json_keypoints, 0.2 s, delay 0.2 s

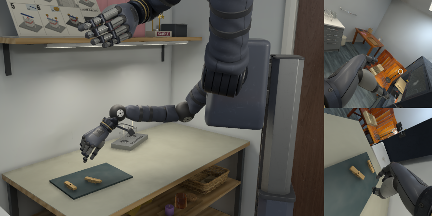R 612 -58 96, 42 -4 -91, 23 97 6, 15, tips 14 26 125, 15 68 126, 7 43 74, -10 40 66, -21 39 59. L 365 414 614, 77 50 -39, 55 -83 3, 96, tips 15 12 123, 21 -106 124, 4 -106 125, -13 -107 122, -28 -104 102. Base. Camera 23 1093 609, 23 -95 -23, -97 -24 1
{"right": {"points": [561.0, -52.8, 205.1, 607.5, -75.3, 95.4, 615.7, -41.1, 97.5], "thumb": [14.5, 25.6, 124.6], "index": [15.1, 68.3, 125.7], "middle": [6.6, 43.4, 74.1], "ring": [-9.7, 39.9, 66.0], "little": [-21.1, 39.4, 59.2]}, "left": {"points": [271.8, 354.7, 660.9, 396.7, 366.1, 615.8, 332.8, 462.9, 612.6], "thumb": [15.0, 12.0, 123.1], "index": [21.1, -105.6, 124.2], "middle": [4.0, -106.2, 125.3], "ring": [-12.6, -106.9, 121.5], "little": [-28.1, -104.4, 102.2]}, "base": [0.0, 0.0, 0.000]}

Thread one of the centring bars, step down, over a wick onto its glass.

{"right": {"points": [560.3, -30.7, 162.0, 608.0, -50.4, 52.3, 614.1, -15.9, 54.4], "thumb": [14.6, 25.9, 124.6], "index": [15.1, 67.8, 125.6], "middle": [6.6, 43.4, 74.2], "ring": [-9.8, 39.8, 66.0], "little": [-20.9, 39.4, 59.3]}, "left": {"points": [271.7, 354.6, 660.9, 396.7, 366.0, 615.9, 332.8, 462.8, 612.6]}}
